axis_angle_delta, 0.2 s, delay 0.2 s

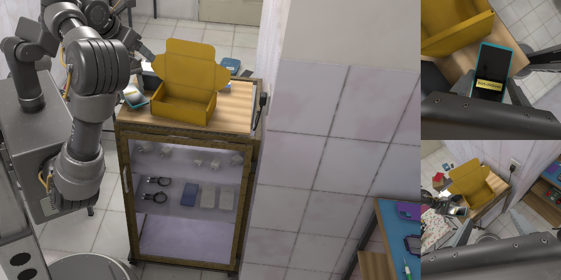R 349 -39 1382, 62 16 -76, 36 -93 9, 82. L 421 259 1036, 2 -37 -93, -100 -8 0, 72. Base. Camera -20 -1013 1970, 40 63 -66, 86 -50 5

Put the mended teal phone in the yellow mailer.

right position: -0.1 0.0 0.0
left position: -1.1 -1.2 3.5; rotation: -0.02 -0.04 1.00 9.0; gripper: 5.5
base: 0.0 0.0 0.0
